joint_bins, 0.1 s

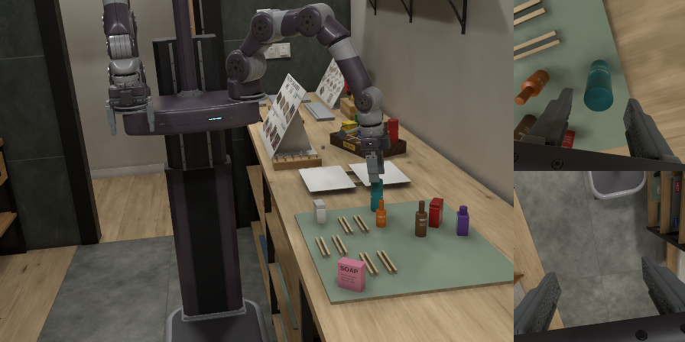R joints -5 -14 31 121 0 41 5, 307 -165 316, 0 0 -100, 0 100 0, 94. L joints 46 40 32 78 -4 24 17, 374 519 125, 5 10 -99, -85 52 0, 60. Torso joints 863. Base. Camera 1823 11 705, -93 10 -34, 13 99 -7

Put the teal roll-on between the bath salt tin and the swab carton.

128 128 128 128 128 128 128 255 128 130 128 127 128 127 128 162 128 128 128 128
